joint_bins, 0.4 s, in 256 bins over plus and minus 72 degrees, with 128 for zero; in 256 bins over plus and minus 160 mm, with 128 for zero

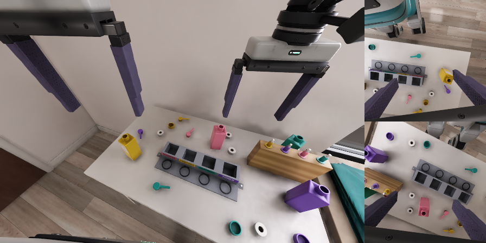R joints 126 37 -100 101 -60 97 -117, 413 -155 375, 0 0 -100, 0 100 0, 128. L joints 149 42 -110 110 137 -98 63, 327 179 440, 0 0 -100, 0 100 0, 128. Torso joints 395. Base. Camera 151 8 587, 71 7 -71, 10 -100 0

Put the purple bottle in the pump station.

134 136 120 135 129 124 174 255 128 128 128 128 128 128 128 255 128 128 128 128
